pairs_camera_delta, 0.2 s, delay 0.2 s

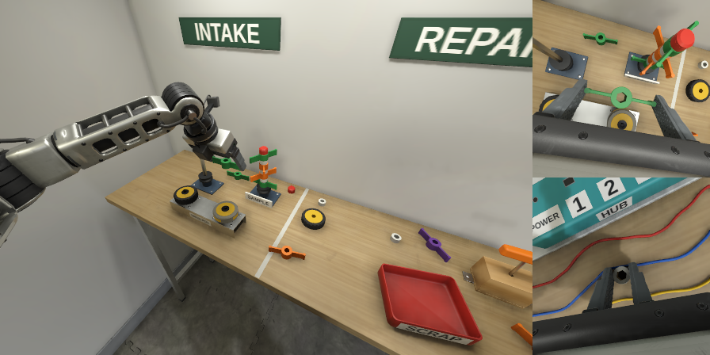R 784 429 217, 32 47 82, 76 39 -52, 23. L -110 -44 575, 22 45 87, 90 26 -36, 94. Base. Camera 1340, 0 -80 -61

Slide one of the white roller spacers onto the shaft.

R: position x=+0 y=+1 z=+1 rotation rx=-0.1 ry=-0.1 rz=+0.1 grip=-23 | L: position x=-71 y=-55 z=+30 rotation rx=+0.4 ry=+0.6 rz=+0.8 grip=-10 | base forward=+0 left=+0 turn_left=+0.0
